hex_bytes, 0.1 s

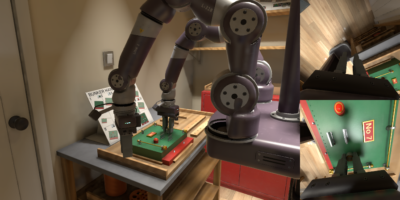R 80 403 1011, 0 100 0, -84 0 54, 20. L -80 314 617, 0 100 0, -29 0 96, 22. Base. Camera 494, -1 24 97, 100 3 0

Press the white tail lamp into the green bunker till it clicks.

8007FF813800800800FEA800800800800800800C4B800800800
